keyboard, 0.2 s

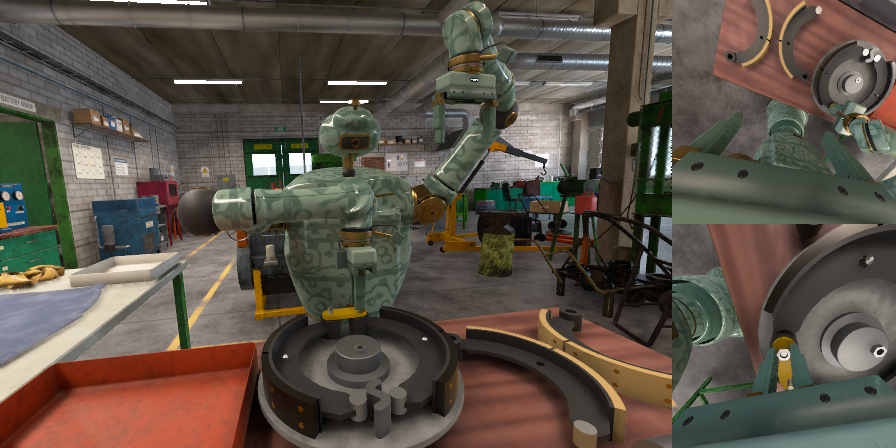R 35 248 611, -1 100 0, 22 0 -98, 18. L 270 -79 654, 0 100 0, -95 0 -31, 110. Base. Camera 358, -1 14 99, 100 4 0

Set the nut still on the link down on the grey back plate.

R> r1 q22 x18
